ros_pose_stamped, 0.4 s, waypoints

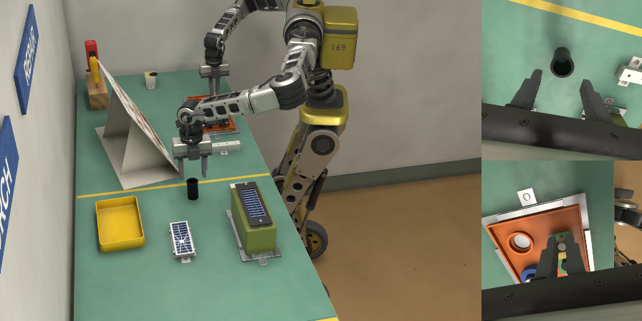R 379 -148 50, 0 0 -100, -95 -32 0, 12. L 351 487 93, 0 0 -100, -95 -32 0, 55. Base. Camera 63 1925 1090, 8 -83 -54, -99 -11 1
right_pose: {position: {x: 0.3785, y: -0.1484, z: 0.0500}, orientation: {x: 0.814, y: -0.581, z: -0.001, w: 0.000}}
right_gripper: {position: 0.0120}
left_pose: {position: {x: 0.3506, y: 0.4869, z: 0.0926}, orientation: {x: -0.814, y: 0.582, z: 0.001, w: 0.000}}
left_gripper: {position: 0.0550}
base: {forward: 0.0000, left: 0.0000, turn_left: 0.000}

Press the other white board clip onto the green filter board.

right_pose: {position: {x: 0.3788, y: -0.1483, z: 0.0436}, orientation: {x: 0.814, y: -0.581, z: -0.001, w: 0.000}}
right_gripper: {position: 0.0000}
left_pose: {position: {x: 0.3506, y: 0.4869, z: 0.0925}, orientation: {x: -0.814, y: 0.581, z: 0.001, w: 0.000}}
